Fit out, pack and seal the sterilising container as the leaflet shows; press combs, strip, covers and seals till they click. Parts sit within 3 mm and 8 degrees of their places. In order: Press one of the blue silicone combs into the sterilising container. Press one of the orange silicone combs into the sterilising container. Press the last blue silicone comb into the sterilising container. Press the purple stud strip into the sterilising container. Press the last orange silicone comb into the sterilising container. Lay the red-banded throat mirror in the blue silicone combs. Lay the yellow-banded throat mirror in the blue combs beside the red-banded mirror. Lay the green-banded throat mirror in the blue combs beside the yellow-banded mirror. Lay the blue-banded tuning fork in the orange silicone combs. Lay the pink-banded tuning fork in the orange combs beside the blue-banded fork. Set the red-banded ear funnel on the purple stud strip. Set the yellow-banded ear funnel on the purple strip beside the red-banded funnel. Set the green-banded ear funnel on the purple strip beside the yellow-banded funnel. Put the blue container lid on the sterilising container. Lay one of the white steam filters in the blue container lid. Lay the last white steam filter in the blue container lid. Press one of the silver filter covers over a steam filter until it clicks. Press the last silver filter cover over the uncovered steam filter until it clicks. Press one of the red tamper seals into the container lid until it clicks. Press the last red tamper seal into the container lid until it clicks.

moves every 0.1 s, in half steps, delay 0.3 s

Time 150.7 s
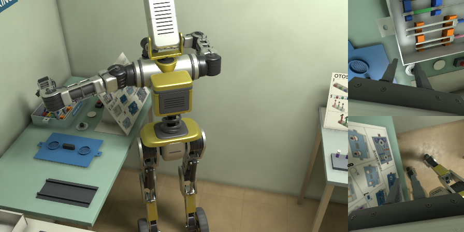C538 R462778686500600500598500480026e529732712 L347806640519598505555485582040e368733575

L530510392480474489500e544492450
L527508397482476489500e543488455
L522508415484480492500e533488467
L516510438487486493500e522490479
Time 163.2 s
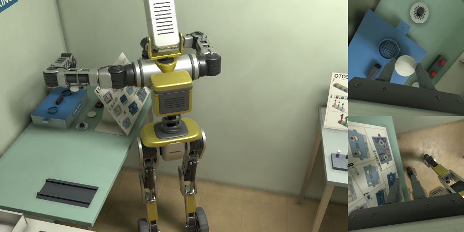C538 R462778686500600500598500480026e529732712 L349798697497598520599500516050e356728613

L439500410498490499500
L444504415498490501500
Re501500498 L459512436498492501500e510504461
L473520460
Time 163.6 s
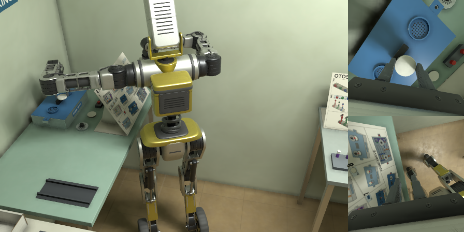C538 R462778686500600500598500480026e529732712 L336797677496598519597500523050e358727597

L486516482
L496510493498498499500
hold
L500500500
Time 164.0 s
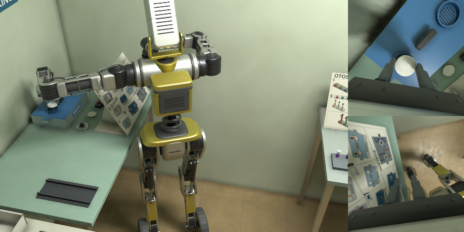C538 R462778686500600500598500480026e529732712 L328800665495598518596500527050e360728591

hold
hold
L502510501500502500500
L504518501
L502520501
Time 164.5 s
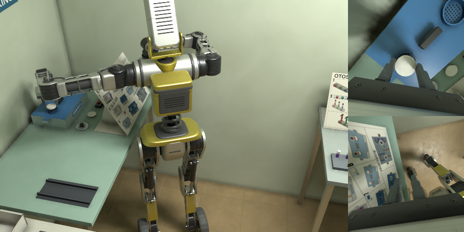C538 R462778686500600500598500480026e529732712 L328801664495598517596500528050e360728592

L499516502
L500512500
L499508502
L499506504
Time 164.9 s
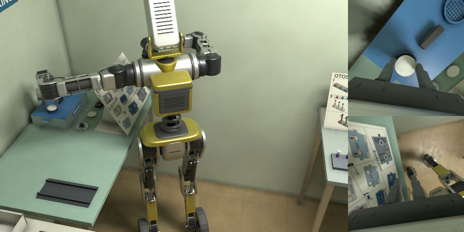C538 R462778686500600500598500480026e529732712 L328804664495598517596500527050e360728593

L498504508502500501500
L499502504508500502500
L500500500514500504500
hold
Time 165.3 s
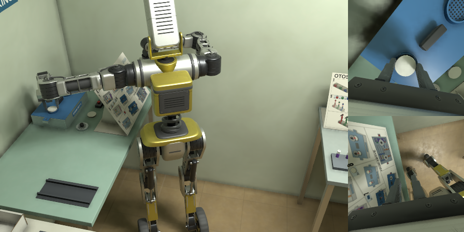C538 R462778686500600500598500480026e529732712 L328806665495598517596500527050e359728594

L500500500504500501500
L500500500
hold
L500500500500500500511
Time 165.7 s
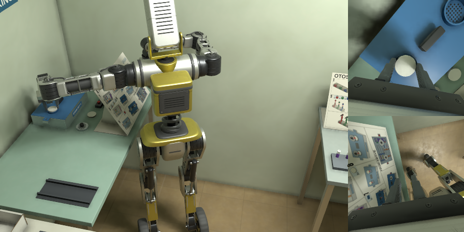C538 R462778686500600500598500480026e529732712 L328806665493597523596500527050e360728591

hold
hold
hold
L502498501
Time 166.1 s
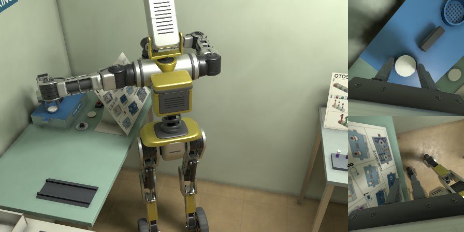C538 R462778686500600500598500480026e529732712 L328806665493597524596500527061e360728591

L512486501498500499500
L530476506496500499509
L563482512492500498500
L591496516486500496500
L607504518485500496500
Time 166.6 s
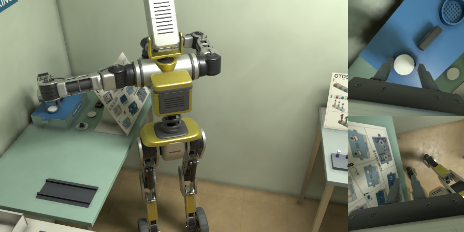C538 R462778686500600500598500480026e529732712 L331803666494597522596500527070e360727590

L612506521485500494500
L612506521485500494500
L610508521485500496500
L605520519485500496500
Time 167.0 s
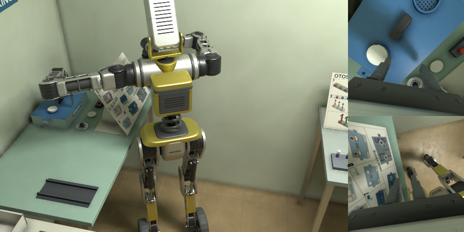C538 R462778686500600500598500480026e529732712 L352803669496599512596500527070e359727594

L591532516487500495500
L560540509491500496500
L530538504
L510524501
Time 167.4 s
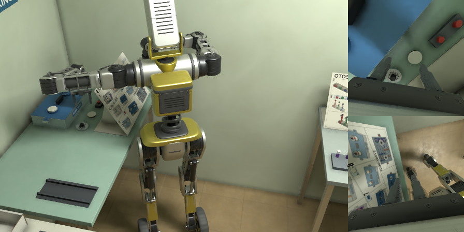C538 R462778686500600500598500480026e529732712 L374807673499600502596500527070e357729606

L502508501
hold
hold
L500516500
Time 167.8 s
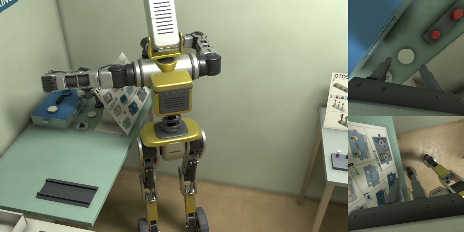C538 R462778686500600500598500480026e529732712 L377812674500600500596500527070e356730610

L500534500
L500548500
L500548500
L500540500500502500500
L500528500e500504516
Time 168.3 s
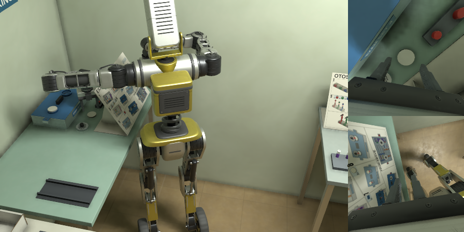C538 R462778686500600500598500480026e529732712 L377817674500600500596500527070e356731613

L499514502e499498510
hold
hold
L500500500500500500478
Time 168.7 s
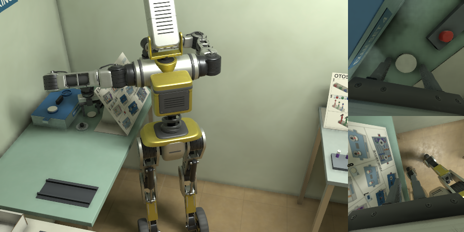C538 R462778686500600500598500480026e529732712 L378825674500600500596500526070e356732616

hold
hold
hold
hold
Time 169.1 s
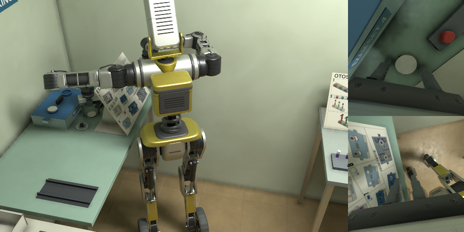C538 R462778686500600500598500480026e529732712 L377825674500600500596500526051e356732616

hold
L500482500
L498460501
L487436511502498501500
L474426520
L455428536502500501500
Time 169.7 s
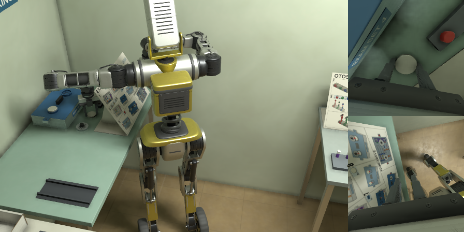C538 R462778686500600500598500480026e529732712 L377822674500600500596500526050e356732614

L440440548502500501500
L429456558504500501500
L421470564504500501500
L418480567504500501500
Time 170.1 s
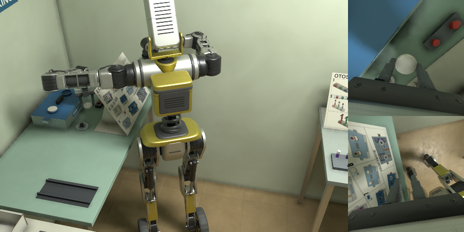C538 R462778686500600500598500480026e529732712 L370808680500600502596500527050e356729613

L418486567504498501500
L421488564505498503500e505498559
L427490557e508492556
L443498545503500503500e510500548
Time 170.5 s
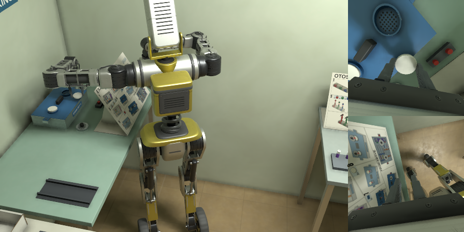C538 R462778686500600500598500480026e529732712 L354802693500600504596499527050e356729623

L461506531e509506537
L479508515502500501500
L492504506
hold
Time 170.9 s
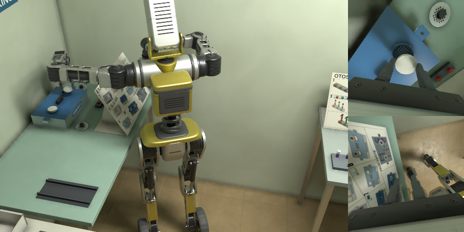C538 R462778686500600500598500480026e529732712 L340800704498600506596500528050e358729633

hold
L500500500
hold
hold
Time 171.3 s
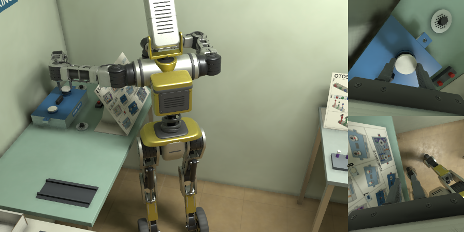C538 R462778686500600500598500480026e529732712 L338801706498600507596500528050e359730634

L498510499
L498520499499500502500
L500522500
L500518500
L498512499
L501508498
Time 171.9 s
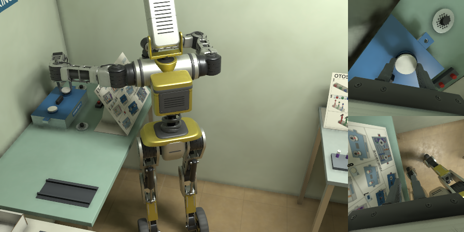C538 R462778686500600500598500480026e529732712 L338804706498600507596500528050e359731635

L502504494
L502504492498500499500
L499502496492500498500
L501502498486500496500
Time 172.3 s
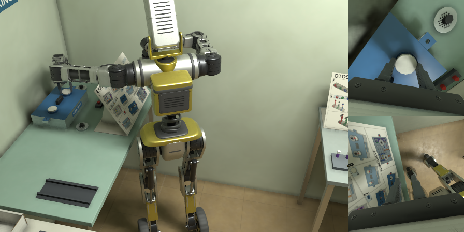C538 R462778686500600500598500480026e529732712 L338806705497600507596501528050e359731635

L501502498488500497500
hold
hold
L501500498500500500511
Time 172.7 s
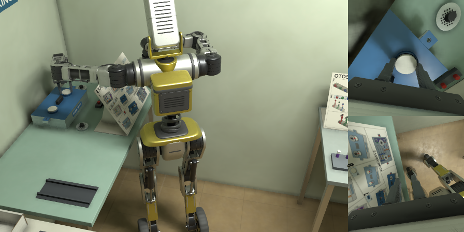C538 R462778686500600500598500480026e529732712 L338806705499600501596500528050e360732638

hold
hold
hold
L501498502
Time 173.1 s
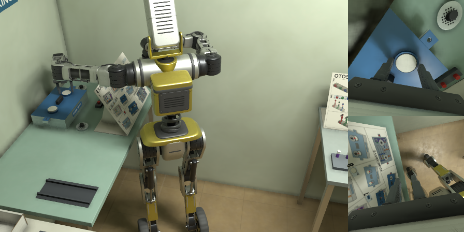C538 R462778686500600500598500480026e529732712 L338806704500600500596500528061e360732638

L503486511504500501500
L509476527508500502481
L520480557515500504500
L533492585523500506500
L538500601527500507500
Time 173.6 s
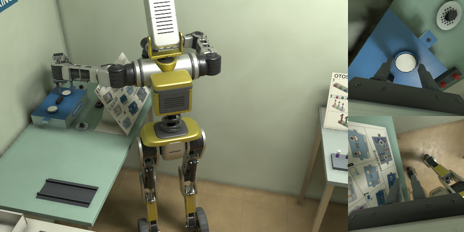C538 R462778686500600500598500480026e529732712 L339805706499600502596500528061e360731639

L539504603529500508500
L536514598529500508500
L532526583525500507500
L521534555515500504500
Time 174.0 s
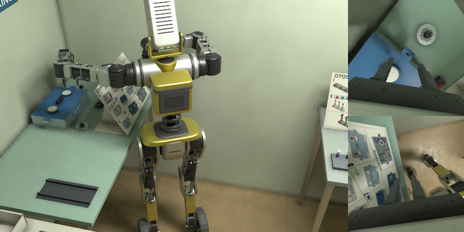C538 R462778686500600500598500480026e529732712 L346803724495598518596500528061e363732646

L509534527508500502500
L502520509
hold
L498500499
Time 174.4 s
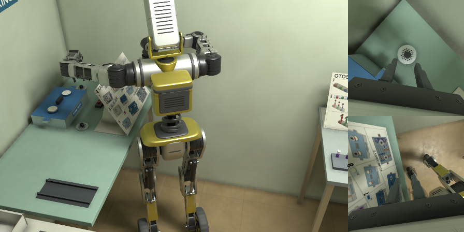C538 R462778686500600500598500480026e529732712 L351809739491594532596500528042e367737653

hold
L500504500
L499516504
L497530510499502502500
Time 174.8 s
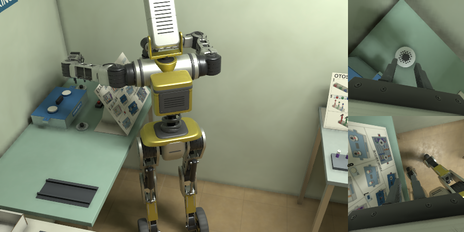C538 R462778686500600500598500480026e529732712 L351810739491594533596500528042e368737653

L496544515
L495546517
L495540513
L497528510
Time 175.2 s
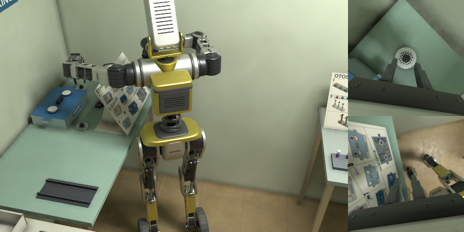C538 R462778686500600500598500480026e529732712 L351815741491594533596500527042e370741657

L498514506502500501500
hold
hold
L500500500500500500460
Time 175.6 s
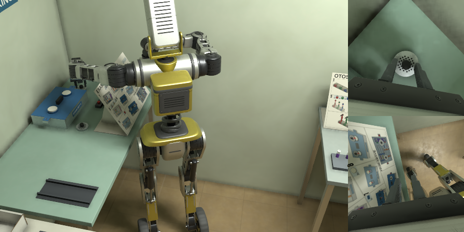C538 R462778686500600500598500480026e529732712 L350822743491594533596500527042e375745661

L500500500500500500460
L500498500500500500463
hold
hold
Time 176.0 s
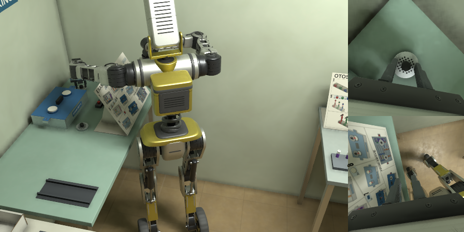C538 R462778686500600500598500480026e529732712 L350822744491594533596500527023e375745661

L500500500
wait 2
L500476500
L499450496
L495422486e464448470
L491408471
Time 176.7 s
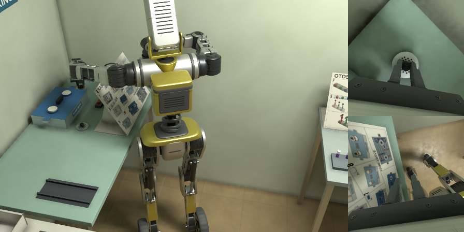C538 R462778686500600500598500480026e529732712 L350822743491594533596500527020e374744660

L483410448
L474424427
L468448411
L464468402
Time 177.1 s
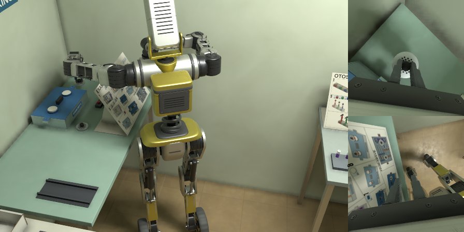C538 R462778686500600500598500480026e529732712 L349805739490594534596500527020e365733650

L461486395
L462496393
L462502393
L462502393
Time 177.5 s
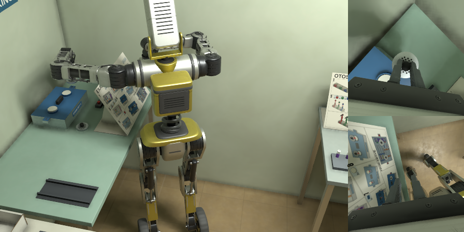C538 R462778686500600500598500480026e529732712 L342795720490594534596500527020e357729629

L464504393498498499500
L464504393
L461502395
L461502395500500500500
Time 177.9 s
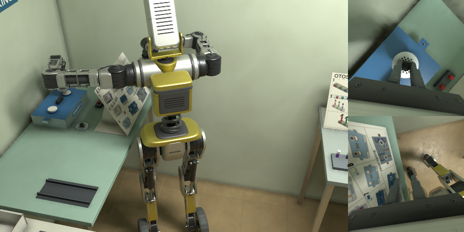C538 R462778686500600500598500480026e529732712 L334795697490594534596500527020e356728608

Re502500501 L465506398e522500423
L467510406e521502435
L477516436e515500460
L486522465e505498483
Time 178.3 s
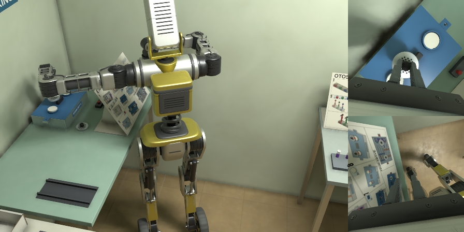C538 R462778686500600500598500480026e529732712 L326796675490594533596501528020e360727590

L495518486e499500496
Le501500498
hold
hold
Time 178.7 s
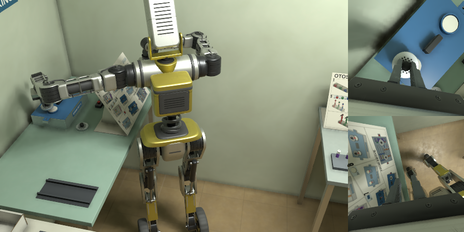C538 R462778686500600500598500480026e529732712 L322800663490594533596500528020e362727585

L500502500
L500508500
L500510500
L499512502
L500510500
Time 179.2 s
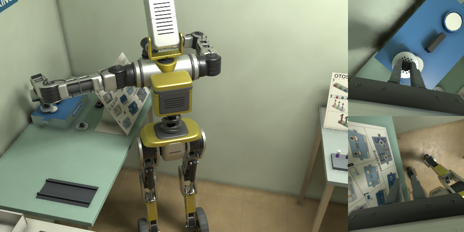C538 R462778686500600500598500480026e529732712 L322800663490594533596500528020e362727585

L502512501
hold
L500508500
hold
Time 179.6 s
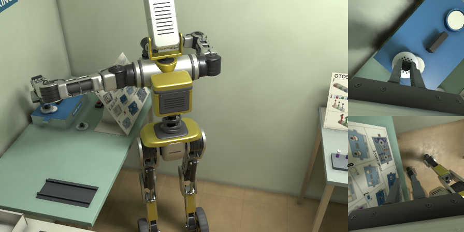C538 R462778686500600500598500480026e529732712 L322802663490594533596500528020e362727586

L500506500500500500500
hold
hold
L502492501
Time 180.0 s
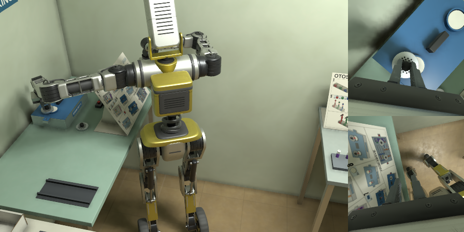C538 R462778686500600500598500480026e529732712 L322803663490594534596500528020e362727586

L506480500500500500500
L518472503506500502500
L530474504510498503500
L530486504508498502500
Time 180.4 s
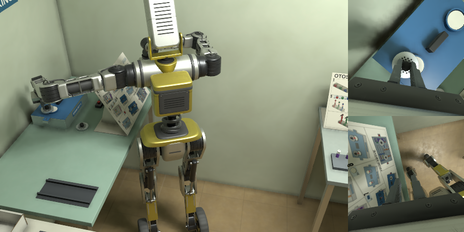C538 R462778686500600500598500480026e529732712 L322801663490594534596500528020e362727585

L522498504506500502500
Re502500501 L512504503e504506493
hold
L500502500
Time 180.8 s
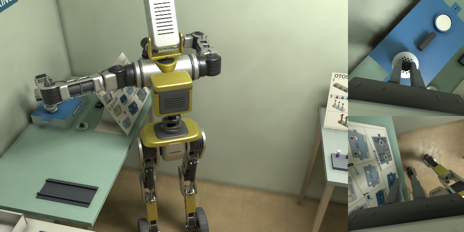C538 R462778686500600500598500480026e529732712 L328798663488592539596500528020e365726581

hold
L500500500
hold
hold
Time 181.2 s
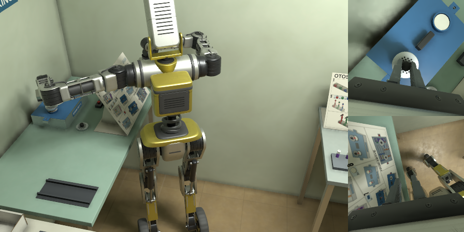C538 R462778686500600500598500480026e529732712 L328798664489591539596500528020e365727580

hold
L500506500
L502514501501502502500
L502518501
L500518500
L498514499
L499510502
